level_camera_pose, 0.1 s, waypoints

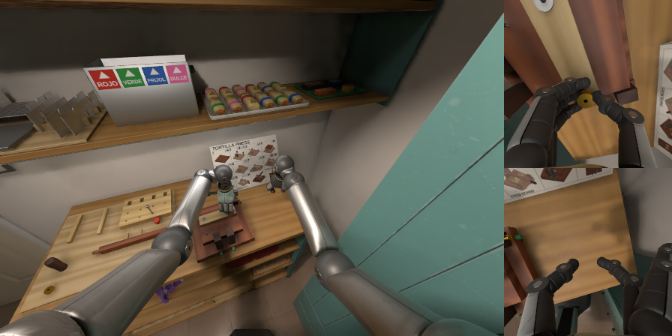R 132 637 559, 4 95 30, 99 -8 14, 27, tips 0 -23 145, 23 101 130, 0 22 147, -23 101 131. L -117 701 500, 0 100 2, 3 -2 100, 17, tips 0 15 144, 23 -6 143, 0 -20 146, -23 -15 146. Base. Head 0 41. Camera 811, 0 66 75, 100 0 0
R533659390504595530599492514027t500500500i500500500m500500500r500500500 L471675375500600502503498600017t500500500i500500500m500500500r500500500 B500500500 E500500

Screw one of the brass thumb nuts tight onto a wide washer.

R533659390504595530599491514027i500502498r500502498 L472675376500600502582499558002t500477488i500503499m500519493r500515494 E499500
